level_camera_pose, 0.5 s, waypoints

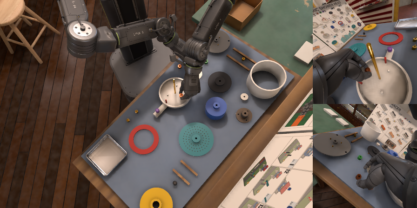R 25 1002 618, 10 98 14, 81 0 -58, 24, tips 12 14 104, 12 65 105, 5 36 62, -8 34 55, -18 33 50. L -4 992 429, -36 93 -5, -16 0 99, 5, tips 13 -26 104, 14 -48 106, 5 -38 53, -8 -35 47, -18 -35 43. Base. Camera 1904, -10 92 37, 99 11 0
R506751405510598514581500442024t500500500i500500500m500500500r500500500l500500500 L499748357464593495484500599005t500500500i500500500m500500500r500500500l500500500 B500500500

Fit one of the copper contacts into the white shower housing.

Rr500500499l500500499 L499752357465594496484498599000t502488496i502512496m500501500l500501501
